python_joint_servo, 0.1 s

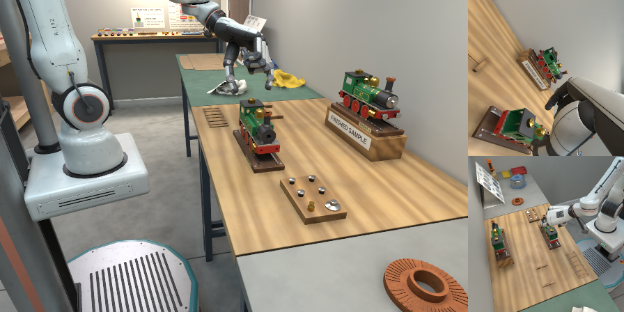R joints -13 -12 124 -78 71 38, 507 -86 1024, -13 -50 -85, 90 -42 11, 48, tips 21 19 177, 22 116 178, 9 62 106, -14 57 94, -30 55 84. Torso joints 422. Base. Camera 89 -829 1260, 39 79 -48, 90 -44 1
arm.servo_j([-0.233, -0.201, 2.171, -1.362, 1.245, 0.657])
arm.gripper.move(0.048)
arm.move_thumb(0.021, 0.019, 0.177)
arm.move_index(0.022, 0.116, 0.178)
arm.move_middle(0.009, 0.062, 0.106)
arm.move_ring(-0.014, 0.057, 0.094)
arm.move_little(-0.030, 0.055, 0.084)
torso.move(0.422)
base.move(0.000, 0.000, 0.000)

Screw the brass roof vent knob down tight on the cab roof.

arm.servo_j([-0.273, -0.166, 2.173, -1.441, 1.304, 0.636])
arm.gripper.move(0.035)
arm.move_thumb(0.021, 0.028, 0.177)
arm.move_index(0.022, 0.104, 0.178)
arm.move_ring(-0.014, 0.058, 0.093)
arm.move_little(-0.031, 0.056, 0.084)
